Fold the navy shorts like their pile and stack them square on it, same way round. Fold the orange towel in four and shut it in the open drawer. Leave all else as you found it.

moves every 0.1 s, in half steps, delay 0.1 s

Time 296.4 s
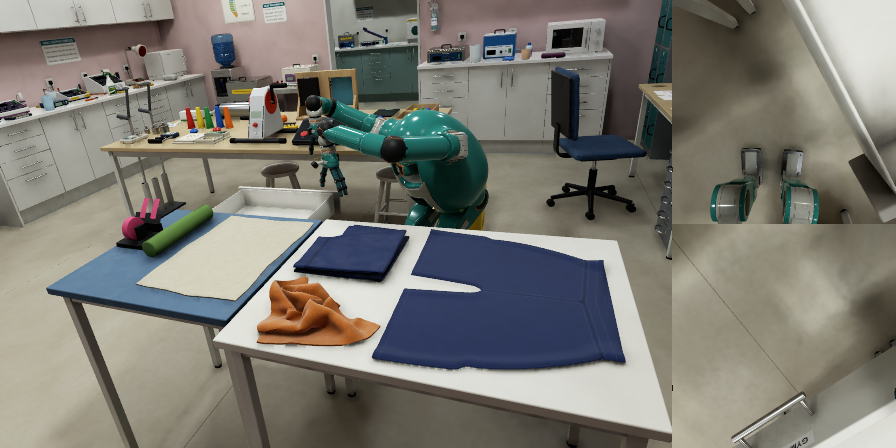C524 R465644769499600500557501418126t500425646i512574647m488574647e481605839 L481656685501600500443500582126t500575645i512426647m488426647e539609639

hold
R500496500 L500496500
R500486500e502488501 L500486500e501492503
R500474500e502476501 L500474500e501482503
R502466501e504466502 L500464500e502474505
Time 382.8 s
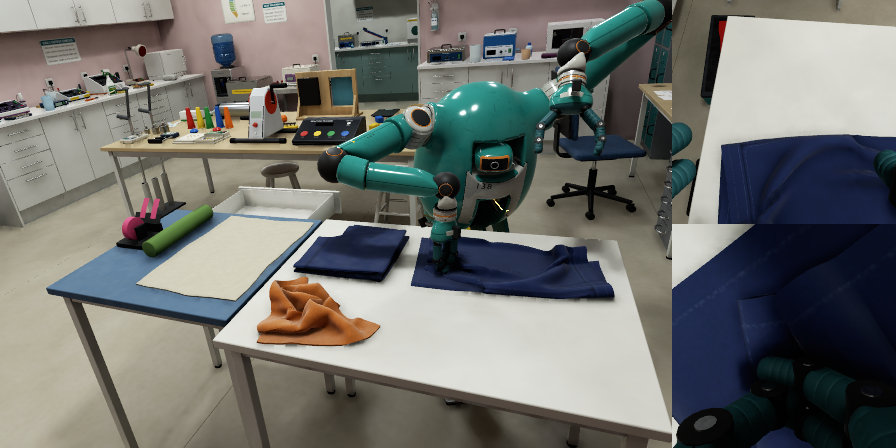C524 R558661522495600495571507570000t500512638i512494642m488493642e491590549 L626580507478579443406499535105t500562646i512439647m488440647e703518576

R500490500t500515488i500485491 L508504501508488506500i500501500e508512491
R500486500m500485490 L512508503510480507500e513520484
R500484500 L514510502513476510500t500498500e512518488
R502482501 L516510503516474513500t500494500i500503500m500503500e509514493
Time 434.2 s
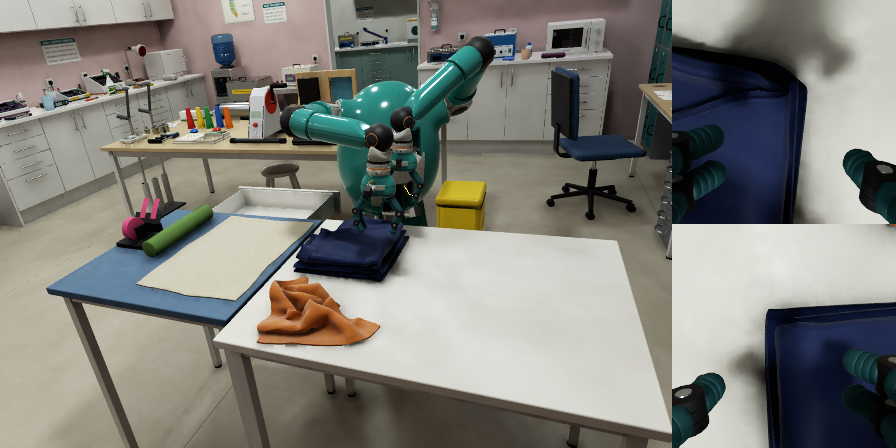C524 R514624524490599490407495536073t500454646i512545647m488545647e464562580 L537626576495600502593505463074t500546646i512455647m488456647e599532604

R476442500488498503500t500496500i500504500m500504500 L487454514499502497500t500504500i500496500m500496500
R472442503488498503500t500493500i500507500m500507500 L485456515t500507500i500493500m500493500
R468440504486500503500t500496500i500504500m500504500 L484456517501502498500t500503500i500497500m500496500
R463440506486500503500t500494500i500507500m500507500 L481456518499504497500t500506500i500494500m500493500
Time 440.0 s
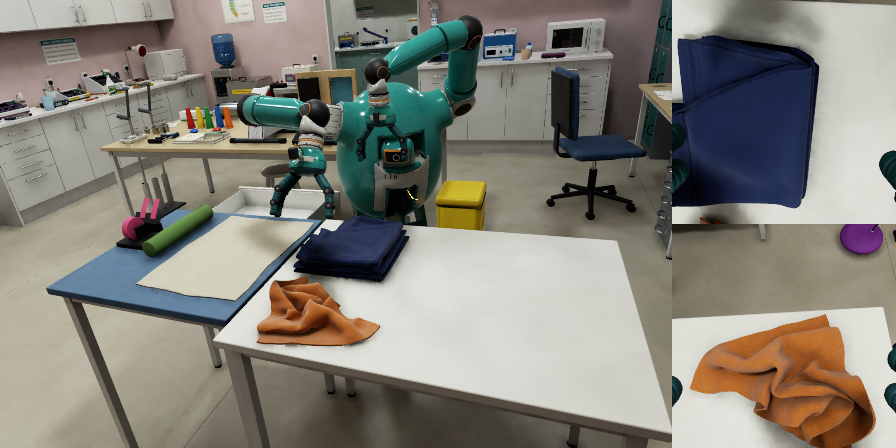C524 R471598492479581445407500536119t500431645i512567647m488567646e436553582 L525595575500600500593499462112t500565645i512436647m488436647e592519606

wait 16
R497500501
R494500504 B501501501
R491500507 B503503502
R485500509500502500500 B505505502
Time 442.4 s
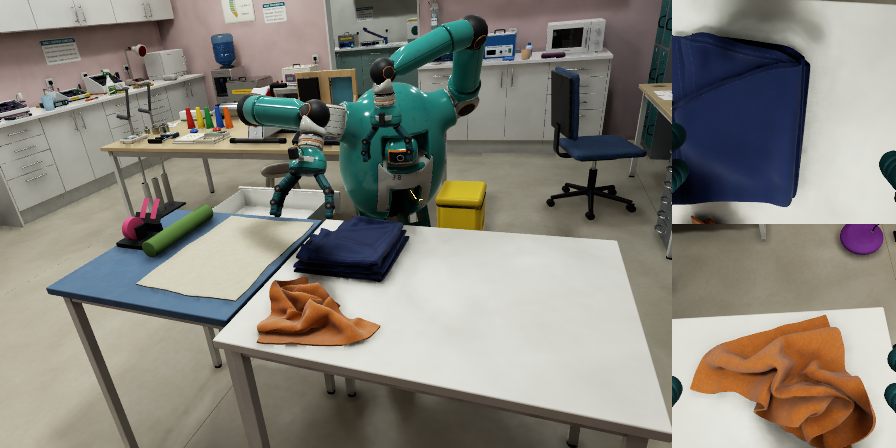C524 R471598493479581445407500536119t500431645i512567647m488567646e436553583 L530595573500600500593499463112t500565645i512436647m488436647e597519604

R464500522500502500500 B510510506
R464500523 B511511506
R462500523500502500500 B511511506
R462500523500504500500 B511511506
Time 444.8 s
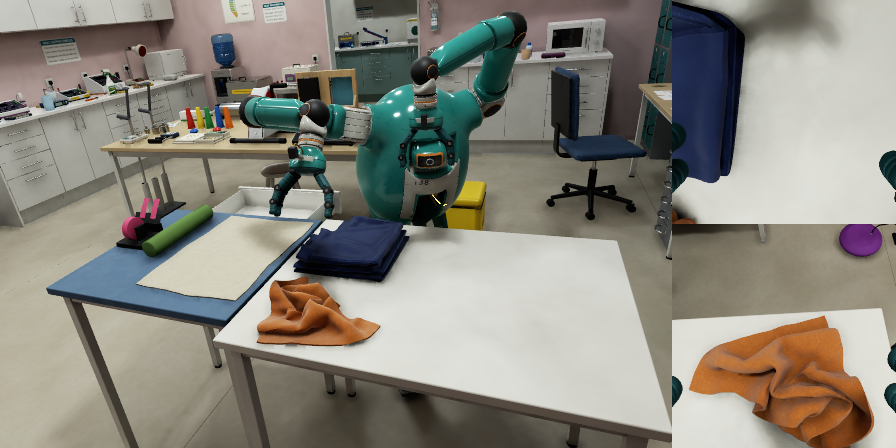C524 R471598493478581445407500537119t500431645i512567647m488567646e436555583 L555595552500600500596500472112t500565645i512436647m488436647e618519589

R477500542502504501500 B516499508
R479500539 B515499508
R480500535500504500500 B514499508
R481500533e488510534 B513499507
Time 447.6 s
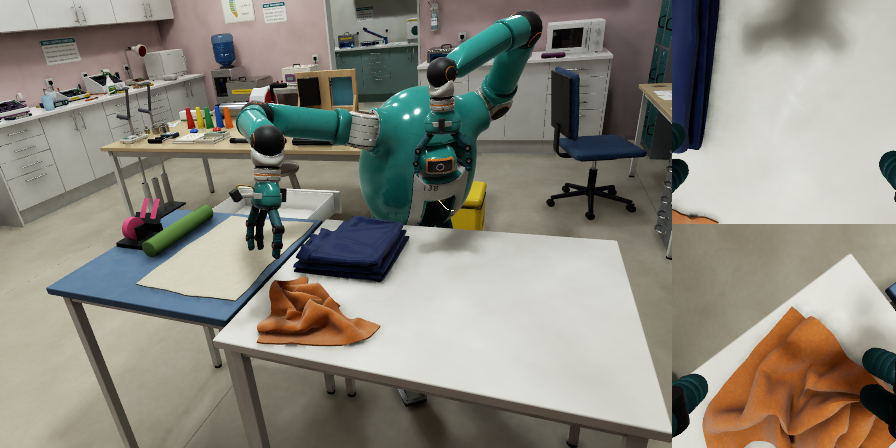C524 R448613477487595472447517583085t500449646i512551646m488550646e441557566 L561595539500600500597499476112t500565645i512436647m488436647e622519579

R483532484508530486500t500506500i500495500m500495500
R487534486509530489500t500506500i500495500m500495500
R488534486507530490500t500506500i500495500m500495500
R488536488506530492500t500506500i500491500m500491500
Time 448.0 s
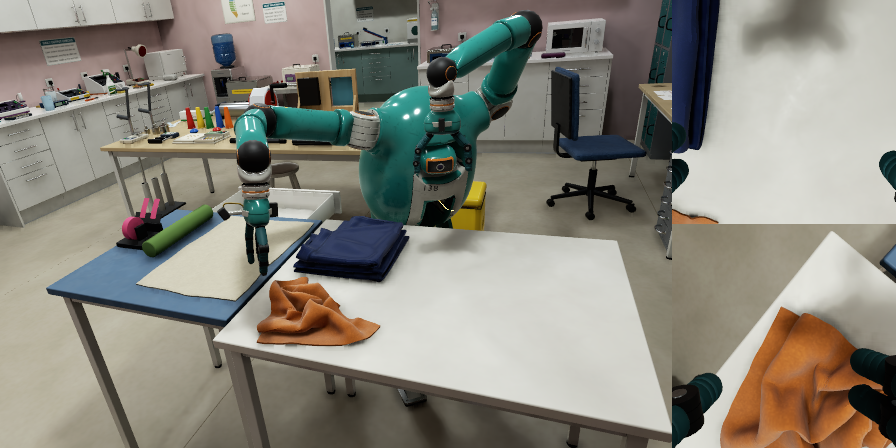C524 R445621474492598481469516594071t500457646i512545646m488544646e444558559 L561595539500600500597499476112t500565645i512436647m488436647e622519579

R488538488508530492500i500495500m500495500
R490540489508530492500t500504500i500492500m500492500
R491542490508530492500t500505500i500495500m500495500
R493542491508528492500t500505500i500491500m500495500e521510466
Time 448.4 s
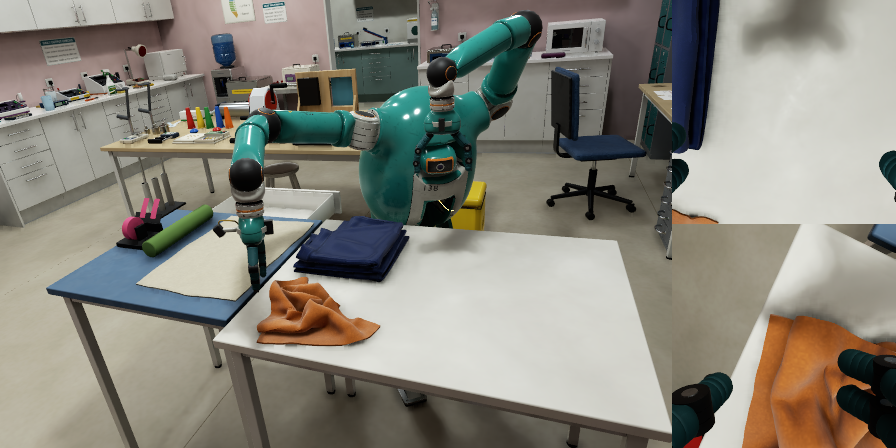C524 R443629472494599488492512599058t500462646i512537646m488537647e448561552 L561595539500600500597499476112t500565645i512436647m488436647e622519579

R494540493507528494500t500505500i500495500m500495500
R496534494505526493500t500505500i500495500m500495500
R496532498504520495500t500505500i500495500m500495500
R499522497503514497500t500505500i500495500m500495500
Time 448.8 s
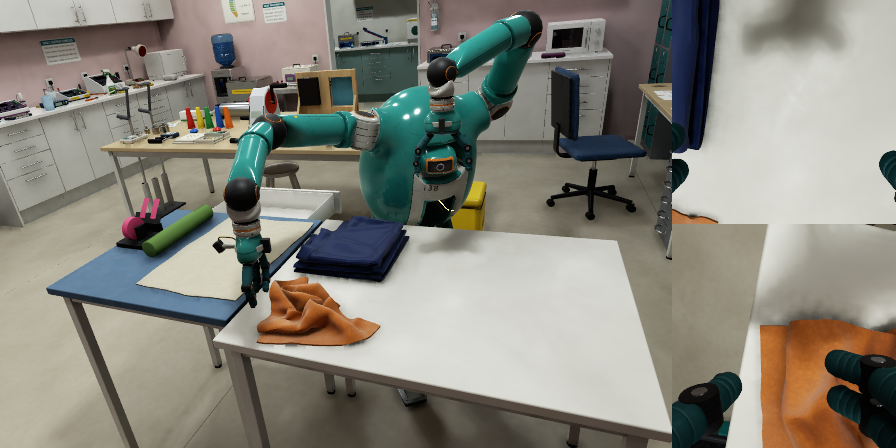C524 R441638470497600494513506599046t500468646i512531647m488531647e451564546 L561595539500600500597499476112t500565645i512436647m488436647e622519579

R499510497501508498500t500506498i500496499m500496499
R500504500t500515496i500489498m500489498
Rt500504499i500497499m500497499
Rt500497502i500501501m500501501
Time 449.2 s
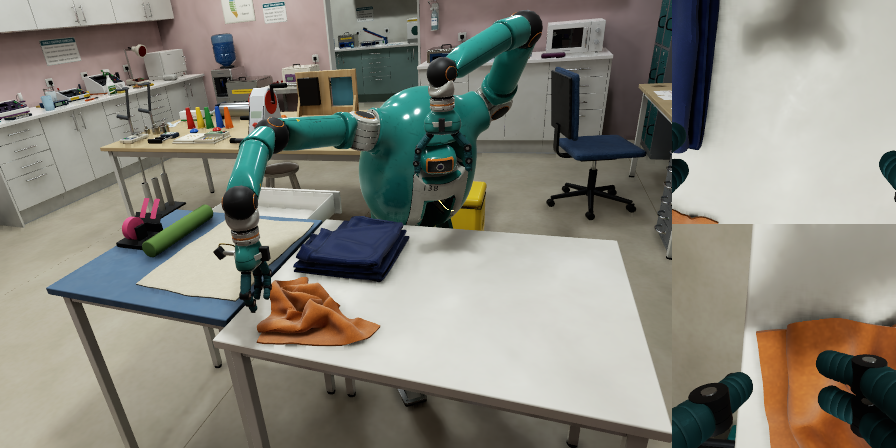C524 R441640470498600495518506598028t500479643i512523645m488524645e452565546 L561595539500600500597499476112t500565645i512436647m488436647e622519579

Rt500494502i500503501m500502501
R501504494503500499500i500502501
R503510488t500502500i500498500m500497500
R505516483503500499500t500506498i500496499m500496499
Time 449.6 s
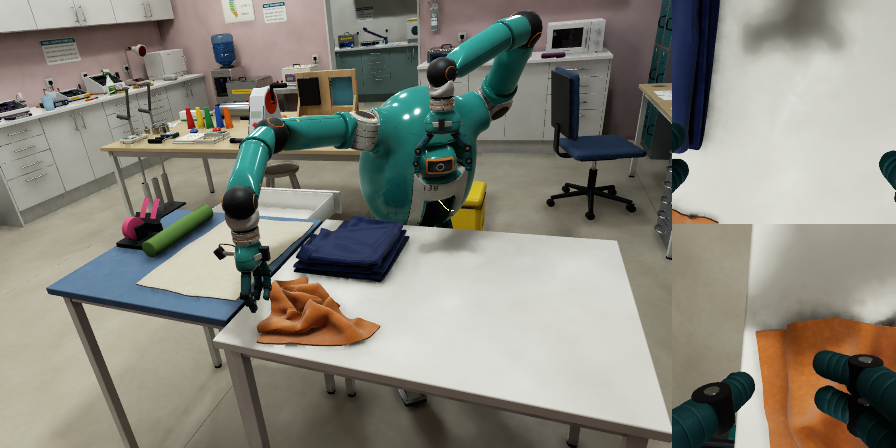C524 R442641469498600496518505598034t500474645i512525646m488525646e453566544 L561595539500600500597499476112t500565645i512436647m488436647e622519579

R505520478503500497500t500503500i500497500m500498500
R505524478505500498500t500504500i500496500m500496500
R505528478504500500500t500503500i500498500
R505528483504500500500t500514495i500489497m500489497
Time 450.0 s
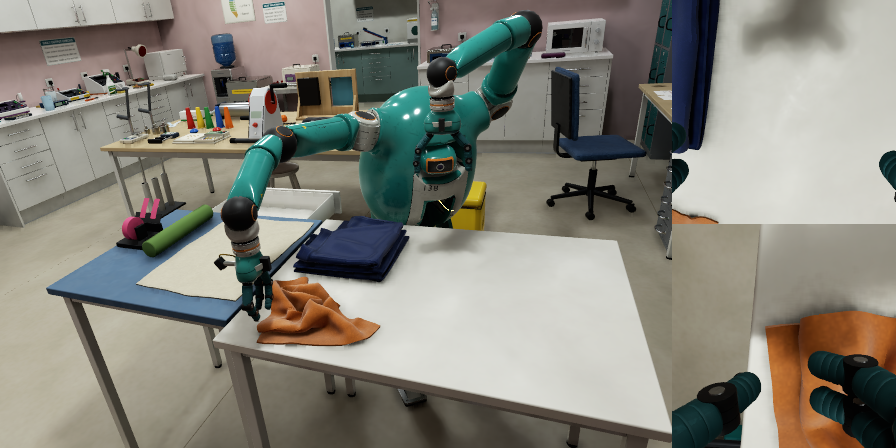C524 R443645465500600499518501598025t500479645i512521646m488521646e460572536 L561595539501600500597499476112t500565645i512436647m488436647e622519579

R503530488505500498500t500503501i500496501m500496501
R503532493t500501502i500497501m500497501
R503536497t500499501i500500501m500499500
R503538499t500511496i500491497m500490497
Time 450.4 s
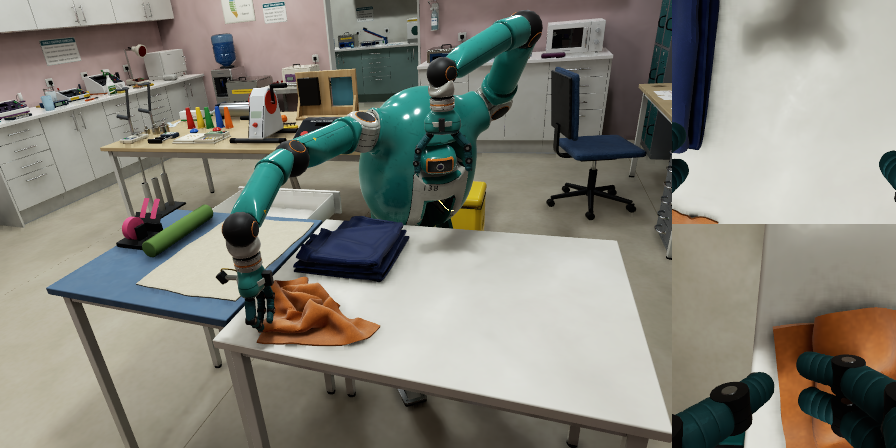C524 R444652463501600502518498598015t500484645i512516646m488516647e465579532 L561595539500600500597499476112t500565645i512436647m488436647e622519579

R503536499500500500500t500500501i500499500m500499500
R503526499t500497501i500502500m500502501
R500514500t500491503i500507502m500507502
Rt500492501i500507501m500507501
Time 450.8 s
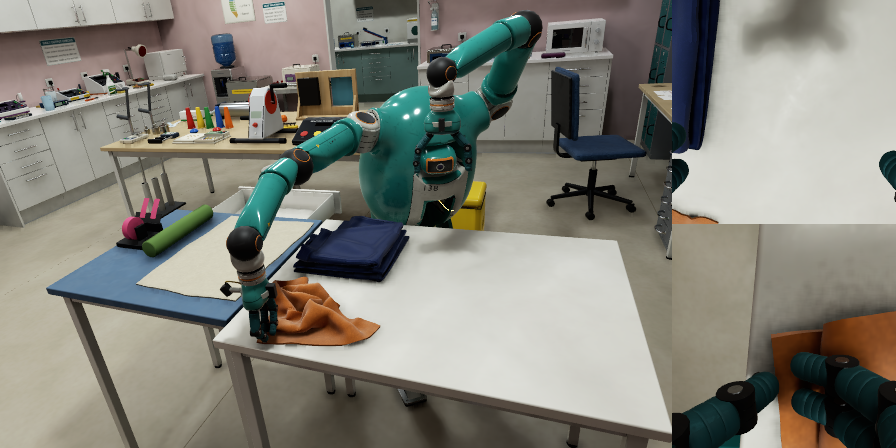C524 R444659463501600502518498598012t500485645i512514646m488514646e467583531 L561595539500600500597499476112t500565645i512436647m488436647e622519579

R503500503
R504500506t500494500i500506500m500507500
R500500509t500497500i500503500m500504500
R500500511t500494500i500506500m500507500
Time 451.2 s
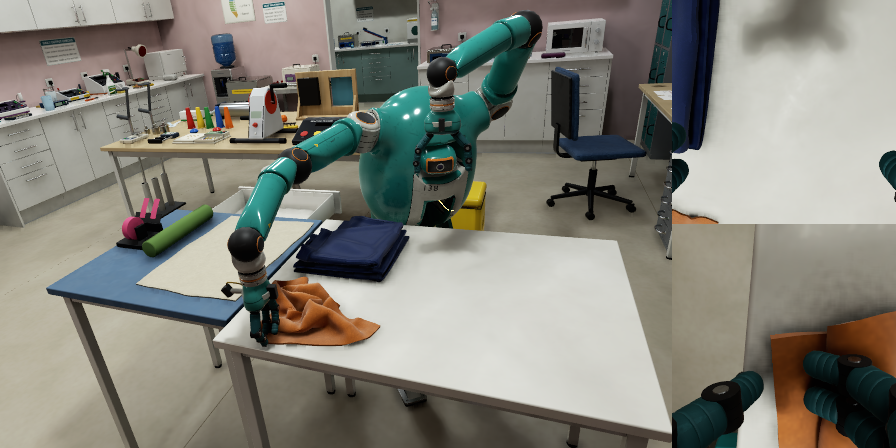C524 R445659464501600502518498598026t500478646i512521647m488521647e464581532 L561595539500600500597499476112t500565645i512436647m488436647e622519579

R502500510t500496500i500504500m500504500
R501498507t500495500i500506500m500505500
R501500507
hold
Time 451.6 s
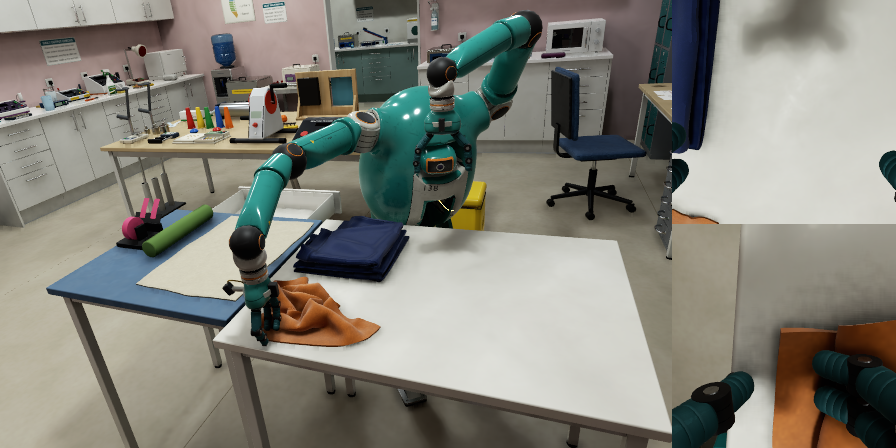C524 R445659465501600502518498598036t500473646i512526647m488526647e462579534 L561595539500600500597499476112t500565645i512436647m488436647e622519579

hold
hold
R500500500500502500500
R500502500500504500500
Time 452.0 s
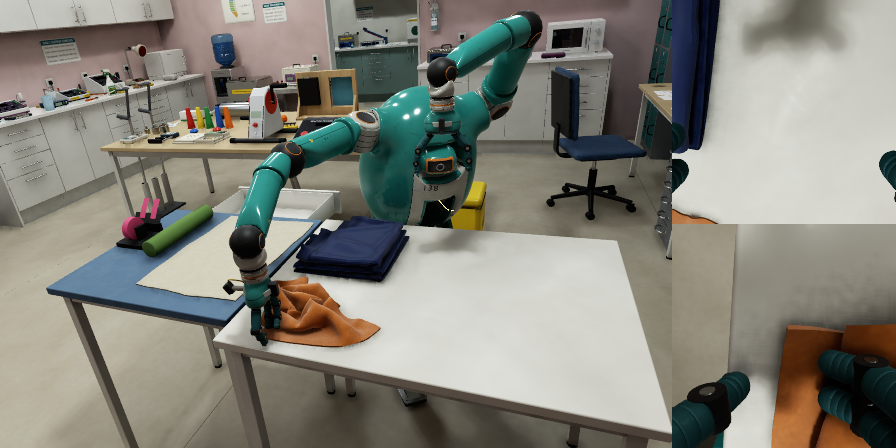C524 R445659466501600502519498598039t500471646i512528647m488527647e461579534 L561595539500600500597499476112t500565645i512436647m488436647e622519579

R499504502502506501500
R499504502503508499500
R499504502503508499500
R499506502501508498500
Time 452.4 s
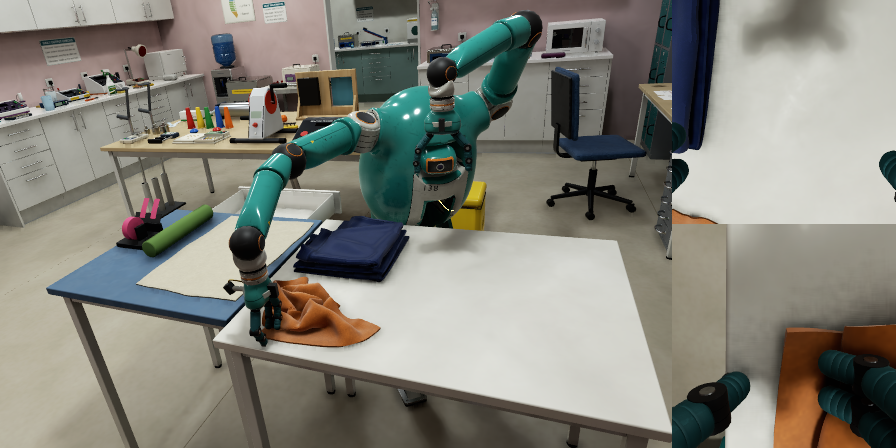C524 R445660466501600503523497597039t500471646i512528647m488527647e462580534 L561595539500600500597499476112t500565645i512436647m488436647e622519579

R498504504500508500500
R499502502
R500502500500502500500
R500502500
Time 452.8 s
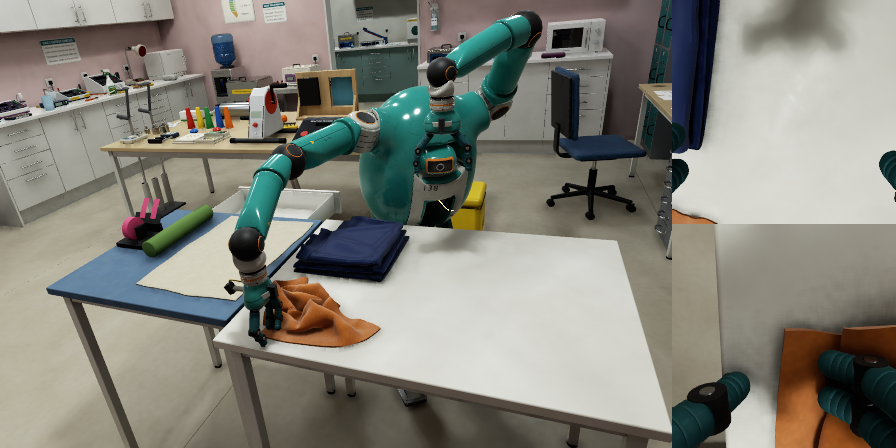C524 R445661467501600503528497596039t500471646i512528646m488527647e462580534 L561595539500600500597499476112t500565645i512436647m488436647e622519579

Rm500501500
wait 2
R500502500
R500504500
R500506500
hold
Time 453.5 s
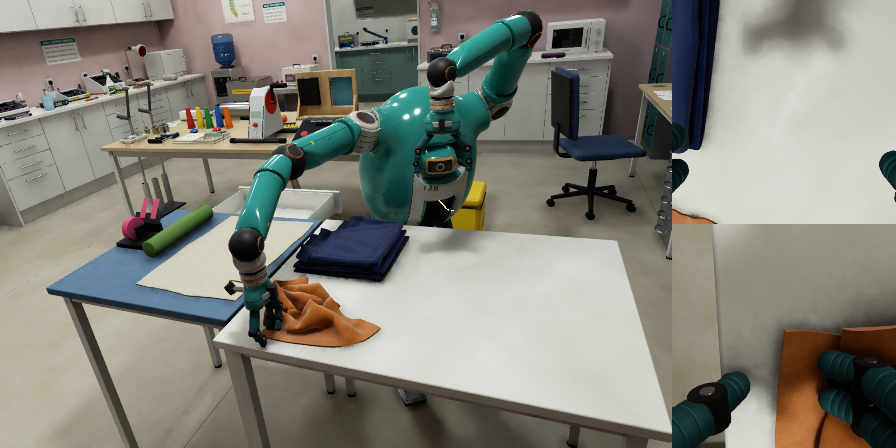C524 R445661467502600503528496596039t500471646i512527646m488528646e462580534 L561595539500600500597499476112t500565645i512436647m488436647e622519579

Ri500501501
R500506500t500505500i500497501m500497501
R501506503i500496500m500496500
Rt500506500i500495500m500495500
R501506503t500506500i500495500m500495500
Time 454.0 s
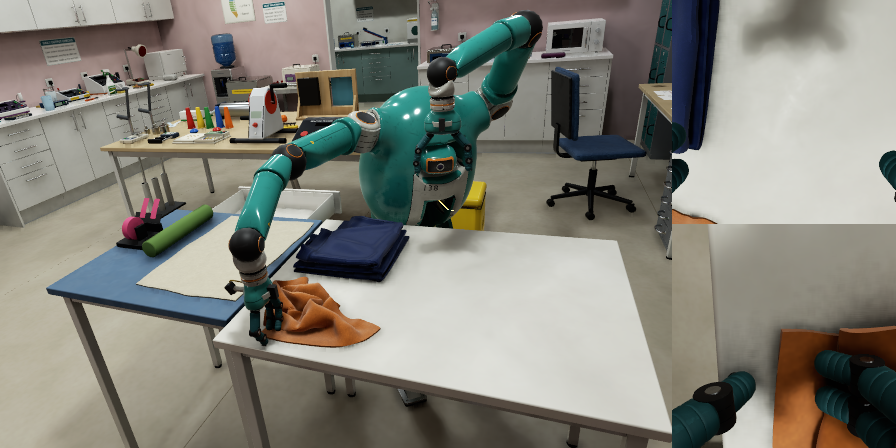C524 R445661467502600504528496596031t500476646i512525646m488525646e462580534 L561595539500600500597499476112t500565645i512436647m488436647e622519579

R501506503t500506500m500495500
R501504503t500506500i500496500m500495500
R501504503t500506500i500496500m500495500
R501506503t500505500i500496500m500495500
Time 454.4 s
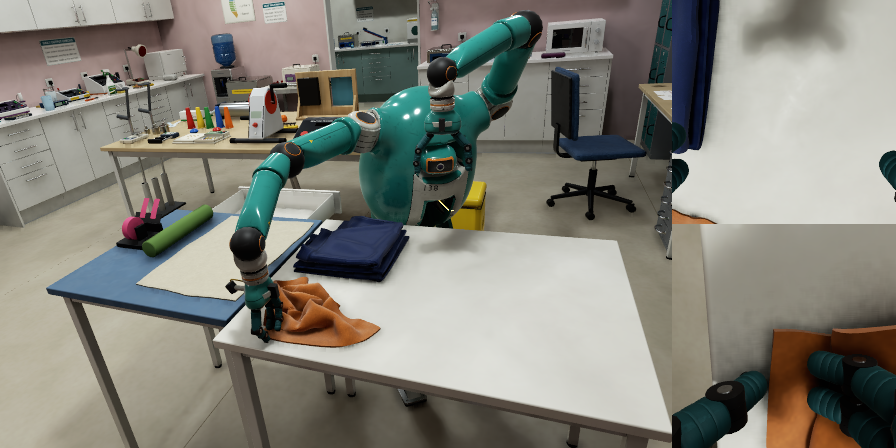C524 R445661468502600504528496596020t500483646i512521646m488520646e460579535 L561595539500600500597499476112t500565645i512436647m488436647e622519579

R501504503t500505500i500496500m500495500
R501506503t500506500i500496501m500495500
R501506503t500506500i500496501m500495500
R500506504t500506499i500496500m500495500
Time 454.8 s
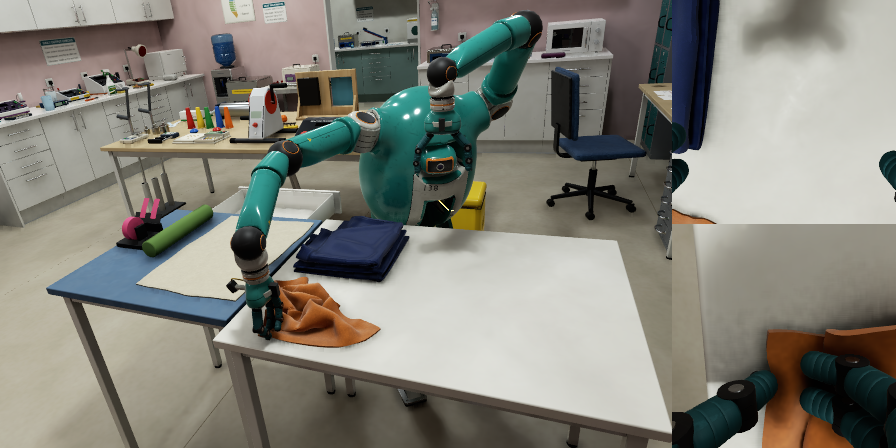C524 R445661469502600503528496596010t500489646i512517647m488516647e459578536 L561595539500600500597499476112t500565645i512436647m488436647e622519579

R500506504t500506500i500495500m500495500
R501506503t500506500i500495500m500495500
R501506503t500506499m500495500
R502508505t500502499i500495500m500494500
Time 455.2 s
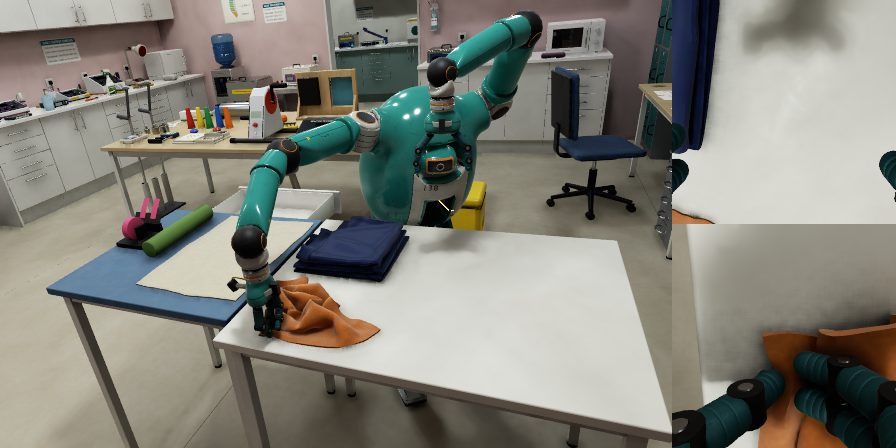C524 R446661470502600503528497596004t500492647i512513647m488513647e458577537 L561595539500600500597499476112t500565645i512436647m488436647e622519579

R502508505i500494500m500496500
Rm500499499
Ri500494500
R500506500i500494499
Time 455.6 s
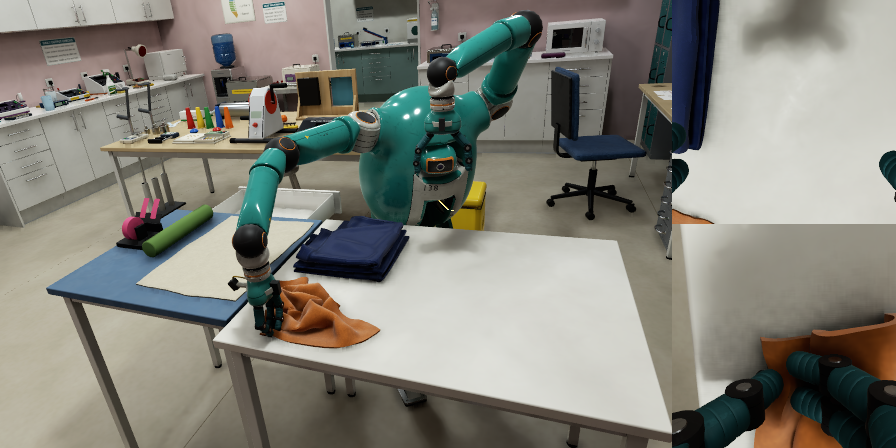C524 R446661470502600503528497596002t500491647i512509647m488511647e458576538 L562595539500600500597499476112t500565645i512436647m488436647e622519579

Ri500493500
Rt500509496i500494497m500494498
Rt500522488i500485492m500484493
Rt500532479i500477486m500475488
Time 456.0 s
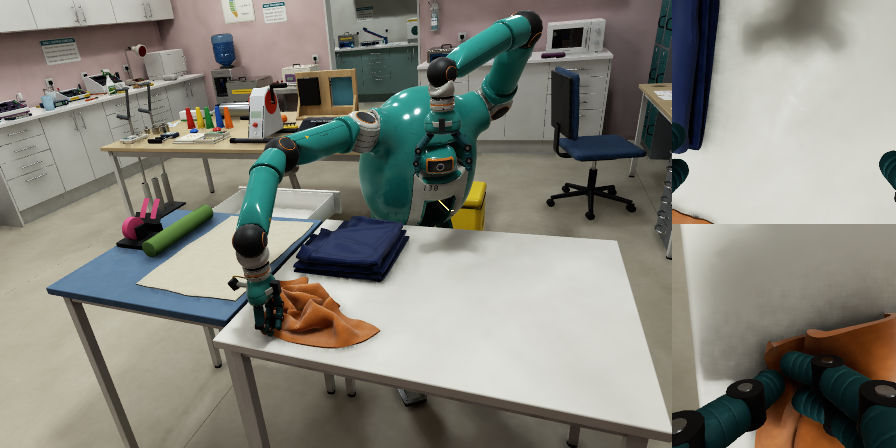C524 R446661470501600503528497596000t500493646i512505646m488510646e458576538 L561595539500600500597499476112t500565645i512436647m488436647e622519579

Rt500533477i500476486m500474487
hold
Ri500482489
Rt500527480i500488492
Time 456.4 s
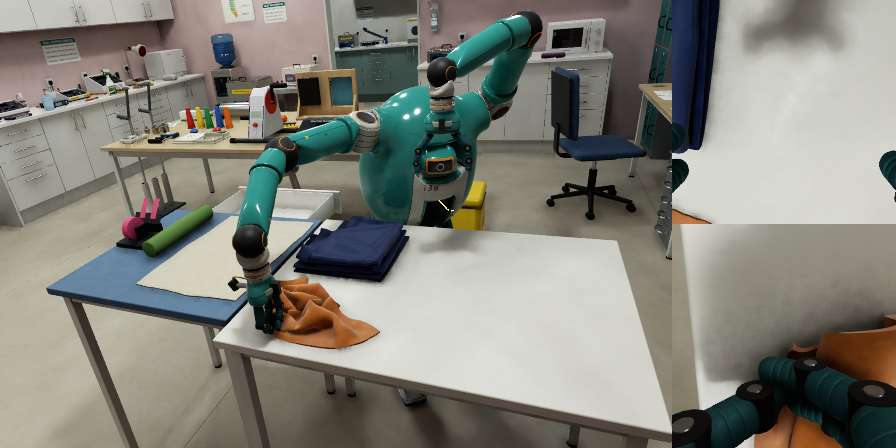C524 R446661470502600503528497596000t500498644i512494641m488509645e458576538 L561595539500600500597499476112t500565645i512436647m488436647e622519579

hold
R500500500
R500498500
R499496502
R500490500
R498484499
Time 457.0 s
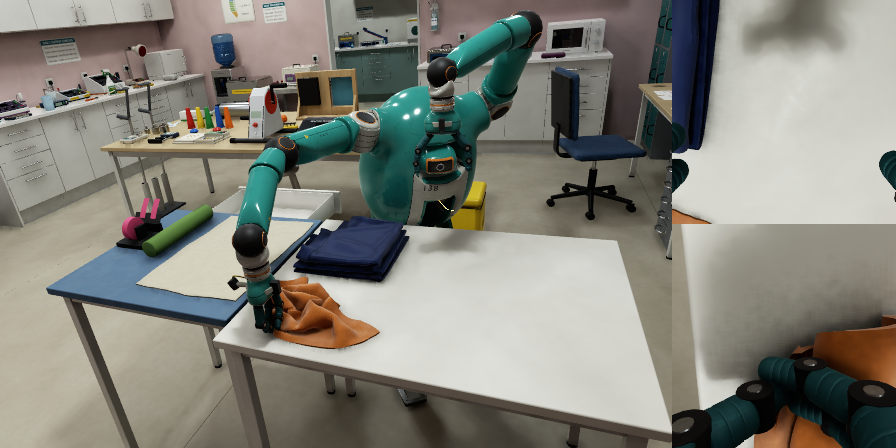C524 R446660471501600503528497596000t500499644i512494641m488509645e457576538 L561595539500600500597499476112t500565645i512436647m488436647e622519579

R499480497
R499480497
R501482498
R500484500
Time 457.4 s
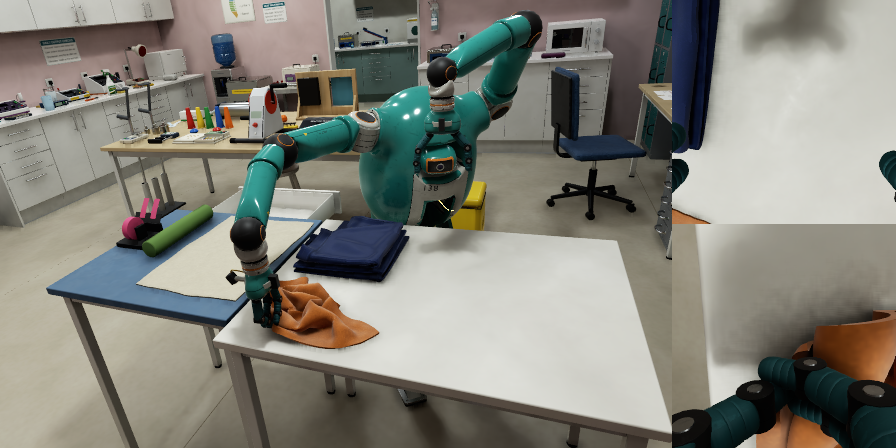C524 R446655470502600503528497596000t500499644i512494641m488509645e457574539 L561595539500600500597499476112t500565645i512436647m488436647e622519579

R499488497
R499492497
hold
hold
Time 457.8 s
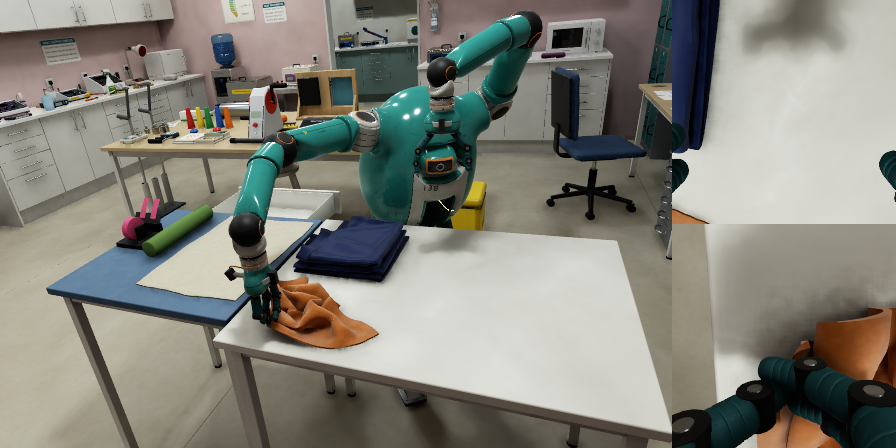C524 R446653470502600503528497596000t500499644i512494641m488509645e457573539 L561595539500600500597499476112t500565645i512436647m488436647e622519579

hold
R501494503497500503500
R500486504489502504500
R501476507482504507500
R503472508479504508500
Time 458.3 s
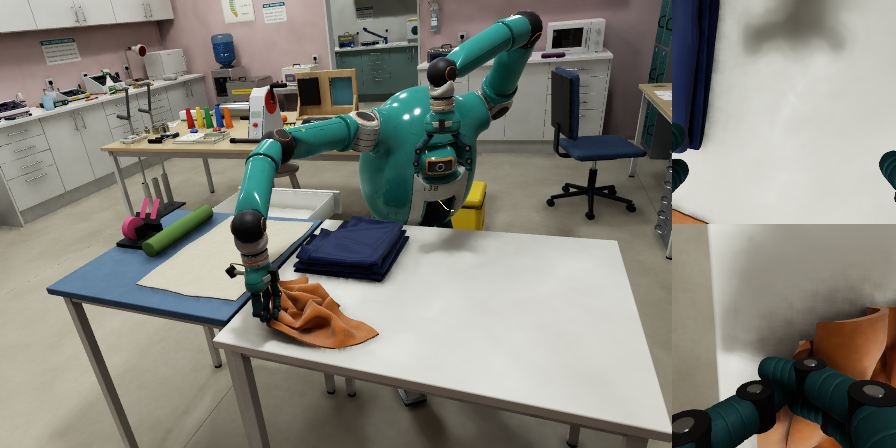C524 R445651470499600497529503596000t500499644i512494641m488509645e452568544 L561595539500600500597499476112t500565645i512436647m488436647e622519579

R504472511476502509500
R504474511474502510500
R504476511472504510500
R506480511472504510500
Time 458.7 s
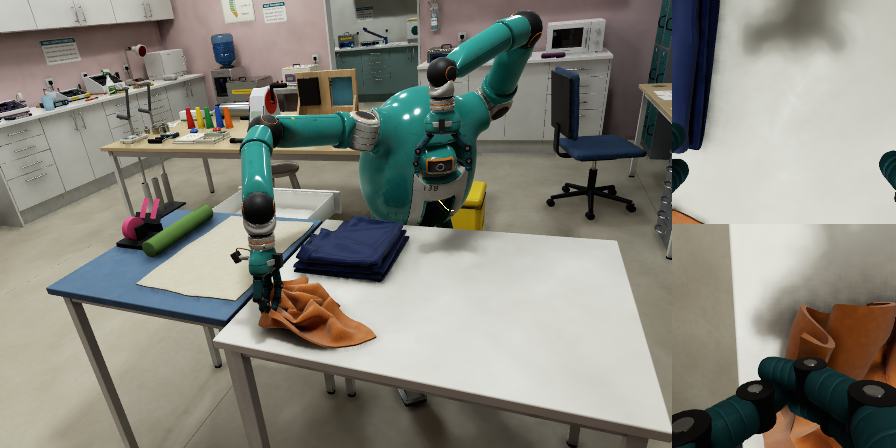C524 R446645472491597478530523593000t500499643i512494641m488509645e445562556 L561595539500600500597499476112t500565645i512436647m488436647e622519579

R505484513474504510500
R504486515472504510500
R504488515472502510500
R506490516472502510500
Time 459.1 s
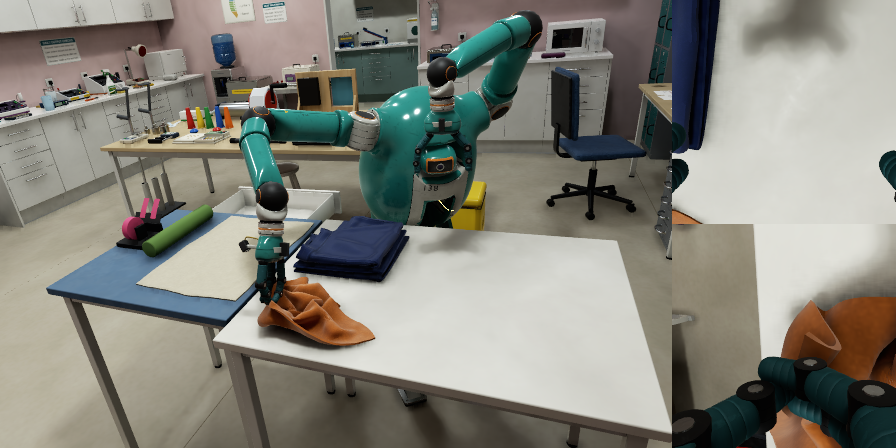C524 R447642474484589458529545584000t500499643i512494641m488509645e440559567 L561595539500600500597500476112t500565645i512436647m488436647e622519579

R506492516472502510500
R505494518474504510500
R505494518474504509500
R504496515474502509500
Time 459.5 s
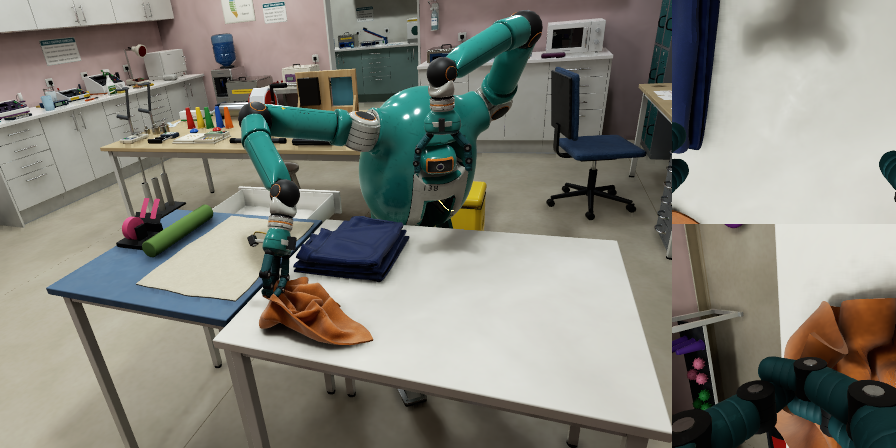C524 R449639477477577441527564572000t500499643i512494641m488509645e437558574 L561595539500600500597499476112t500565645i512436647m488436647e622519579

R503500512482502507500
R503500508487502505500
R502500505492500503500
hold
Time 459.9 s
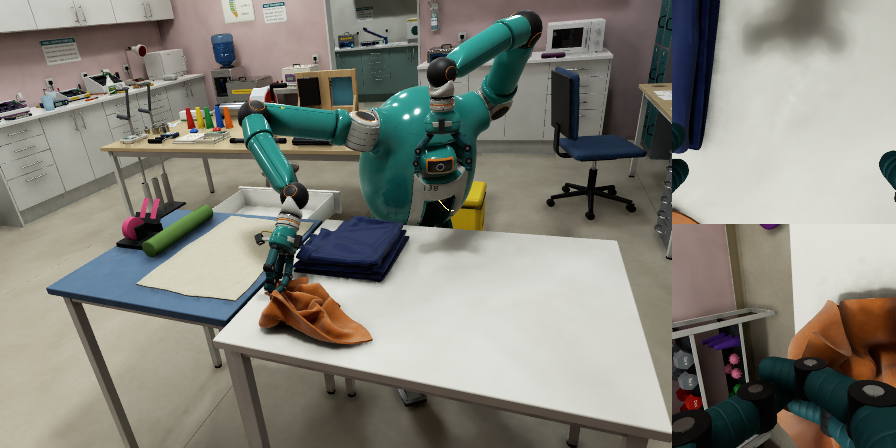C524 R449639480473568432525574563000t500499643i512494641m488509645e437557575 L561595539500600500597499476112t500565645i512436647m488436647e622519579

hold
hold
hold
hold
R501500498
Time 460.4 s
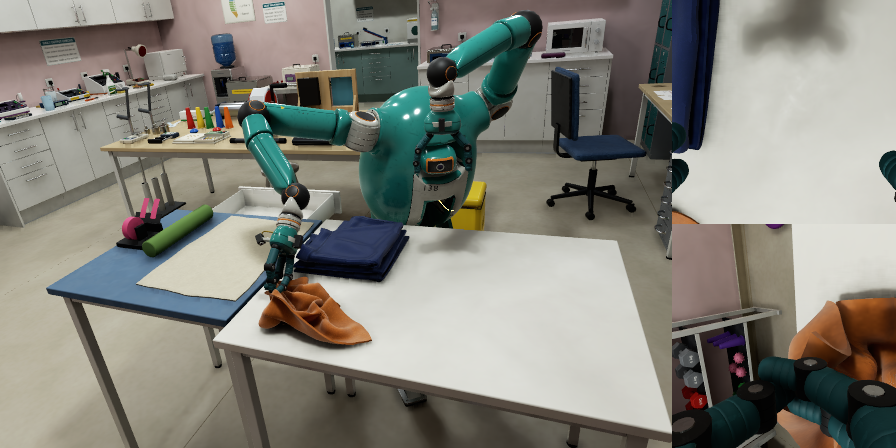C524 R450639480473567431524574563000t500499643i512494641m488509645e437557575 L561595539500600500597499476112t500565645i512436647m488436647e622519579

hold
R503500497 L503500499 B500500498
R507500494 L504500500500498500500 B500500497
R509500493500498500500 L506500501 B500500496
R512500492 L506500501500498500500 B500500495
R513500490500498500500 L509500500500498500500 B500500494
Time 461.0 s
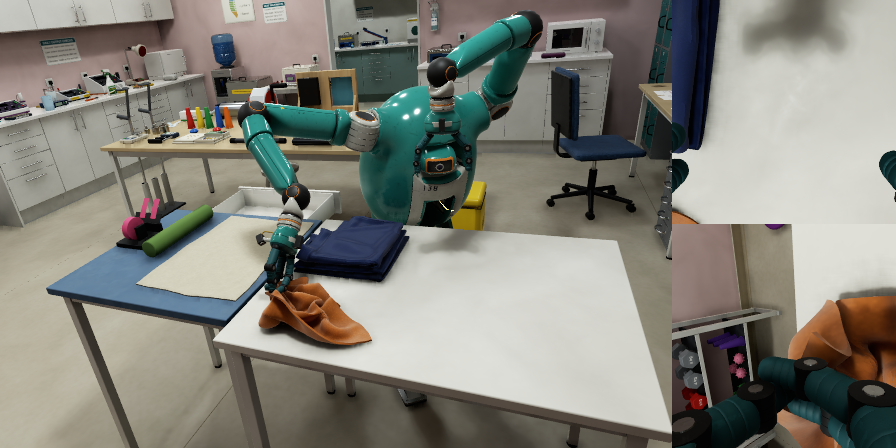C524 R450639480473567431524574563000t500499643i512494641m488509645e437558575 L561595539500600500597499476112t500565645i512436647m488436647e623519579

R516500487500496500500 L511500500500496500500 B500500493
R519500486500496500500 L512500498500496500500 B500500491
R520500485500496500500 L513500499500496500500 B500500490
R522500484500496500500 L513500499500496500500 B500500489
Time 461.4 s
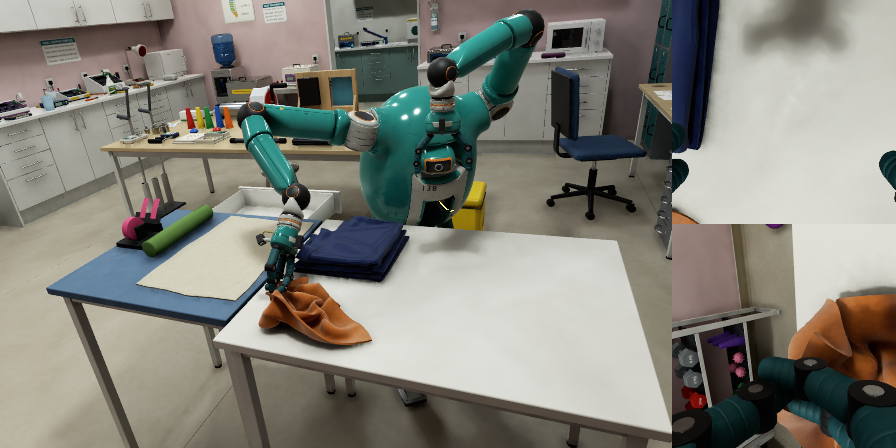C524 R450639480473567431524574563000t500499643i512494641m488509645e436558575 L562595539500600500597499476112t500565645i512436647m488436647e623518578

R525500482500494500500 L515500500500496500500 B500500488
R526500481500494500500 L517500501500494500500 B500500487
R529500478498494499500 L519500502500494500500 B500500486
R532500477500494500500 L520500500500494500500 B500500485
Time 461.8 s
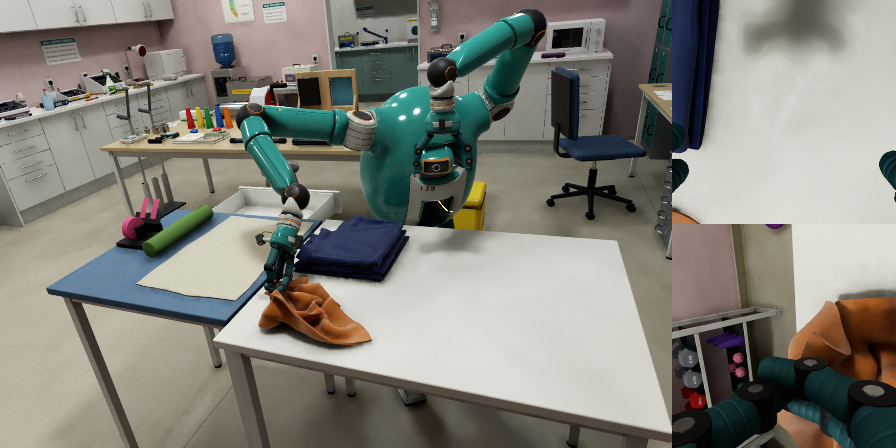C524 R449639480473567431524574563000t500499643i512494641m488509645e435559576 L562595539500600500597500477112t500565645i512436647m488436647e624518577

R532500477500494500500 L520500498500494500500 B500500485
R535500474500494500500 L522500501500494500500 B500500484
R538500473500494500500 L522500501500494500500 B500500482
R538500473500492500500 L524500500500492500500 B500500481
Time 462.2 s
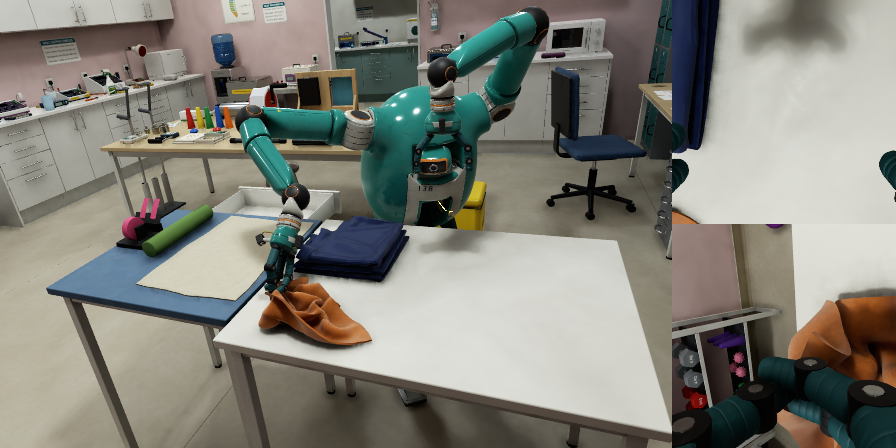C524 R450639479473567431524574563000t500499643i512494641m488509645e434561576 L562595539500600499597500476112t500565645i512436647m488436647e625517574

R541500472500492500500 L526500500500492500500 B500500481
R544500469500492500500 L526500500500492500500 B500500481
R544500469500492500500e516504463 L526500500500492500500 B500500480
R544500469500492500500e515502465 L527500499500492500500 B500500479
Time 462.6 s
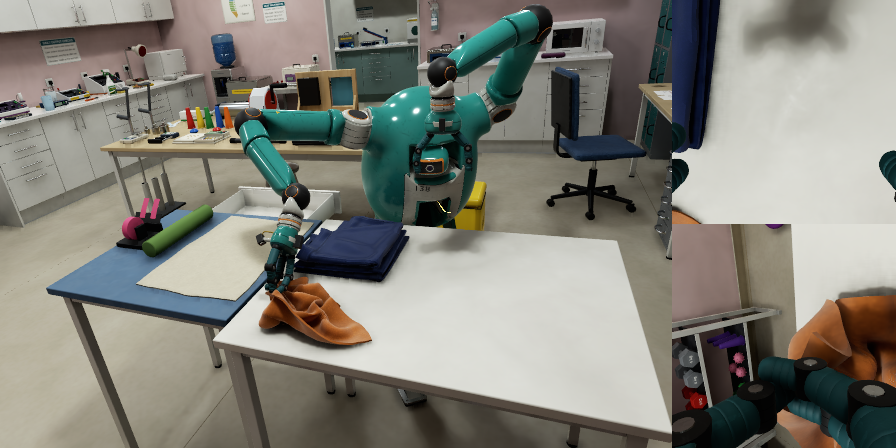C524 R450639480473567431524574563000t500499643i512494641m488509645e433563577 L562595539500600499597500476112t500565645i512436647m488436647e626516572

R545498467498490499500e518500464 L529500499501492498500 B500500478
R547502466500490500500e517506461 L530500500501490498500 B500500477
R548500464500492500500e517508461 L529498499500490500500 B500500477
R548502464500492500500e519506462 L529500499500492500500 B500500477
